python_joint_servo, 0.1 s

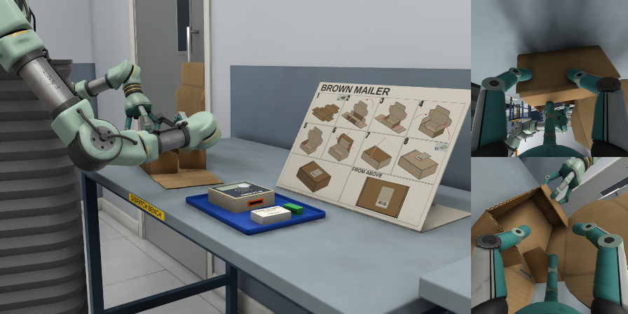R joints 28 16 -30 78 125 -86 12, 477 26 898, -7 97 -24, 90 16 40, 70, tips 0 -43 146, 43 25 147, -28 24 145. L joints 14 44 -11 113 105 -107 -86, 424 256 876, 17 -50 -85, 87 48 -11, 71, tips 0 41 147, 35 -20 146, -43 -24 147. Torso joints 424. Base. Camera 188 -1342 1125, 32 93 -20, 95 -32 0
right.servo_j([0.496, 0.286, -0.516, 1.369, 2.184, -1.495, 0.211])
right.gripper.move(0.070)
right.move_thumb(0.000, -0.043, 0.146)
right.move_index(0.043, 0.025, 0.147)
right.move_middle(-0.028, 0.024, 0.145)
left.servo_j([0.239, 0.763, -0.194, 1.965, 1.837, -1.864, -1.506])
left.gripper.move(0.071)
left.move_thumb(0.000, 0.041, 0.147)
left.move_index(0.035, -0.020, 0.146)
left.move_middle(-0.043, -0.024, 0.147)
torso.move(0.424)
base.move(0.000, 0.000, 0.000)

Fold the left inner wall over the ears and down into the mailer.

right.servo_j([0.483, 0.278, -0.507, 1.339, 2.177, -1.505, 0.163])
right.gripper.move(0.083)
right.move_thumb(0.000, -0.050, 0.146)
right.move_middle(-0.042, 0.025, 0.147)
left.servo_j([0.228, 0.755, -0.201, 1.980, 1.801, -1.866, -1.501])
left.gripper.move(0.054)
left.move_index(0.036, -0.021, 0.147)
left.move_middle(-0.032, -0.020, 0.146)
